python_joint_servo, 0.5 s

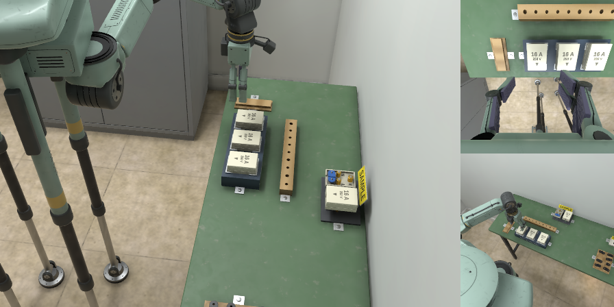R joints -77 103 67 124 -114 -100 138, 578 72 161, 1 0 -100, -18 -98 0, 80. Torso joints 611. Base. Camera 502 -1036 993, 3 72 -70, 100 -4 1
arm.servo_j([-1.343, 1.805, 1.168, 2.168, -1.991, -1.750, 2.410])
arm.gripper.move(0.080)
torso.move(0.611)
base.move(0.000, 0.000, 0.000)

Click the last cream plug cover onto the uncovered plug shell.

arm.servo_j([-1.340, 1.808, 1.159, 2.160, -2.002, -1.762, 2.411])
